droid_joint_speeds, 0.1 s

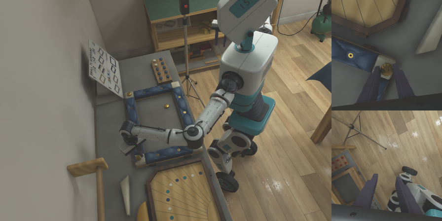R joints 90 75 -72 129 -79 104 134, 332 -307 178, 0 0 -100, -98 -19 -1, 44. L joints 105 93 -106 76 90 -89 149, 335 659 84, 0 0 -100, 25 97 0, 31. Torso joints 349. Base. Camera -253 1059 1242, 42 -49 -76, -83 -55 -10

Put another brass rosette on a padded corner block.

[0.01, 0.01, 0.01, 0.01, 0.01, 0.00, 0.01, 0.66, -0.09, 0.00, -0.06, 0.02, 0.04, 0.14, 0.02, 0.84, 0.000, 0.000, 0.000, 0.00]
